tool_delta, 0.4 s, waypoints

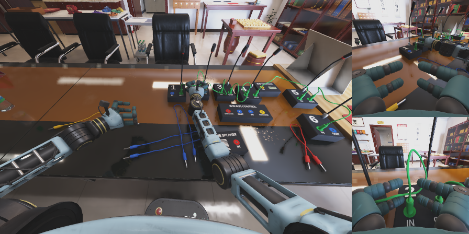R 131 420 621, 16 1 99, 99 -1 -16, 22, tips 19 -20 109, 19 19 109, -19 19 109, -19 -19 109. L -181 372 363, 60 17 78, 79 1 -61, 24, tips 19 20 109, 19 -20 109, -19 -21 109, -19 20 109. Base. Head 4 50. Camera 509, 0 77 64, 100 0 0

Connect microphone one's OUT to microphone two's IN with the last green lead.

R501500499502500500499t500501498i500496497m500496497r500503497 L500501498499501500501t500500500i500499500m500499500r500499500 B500500500 E501500
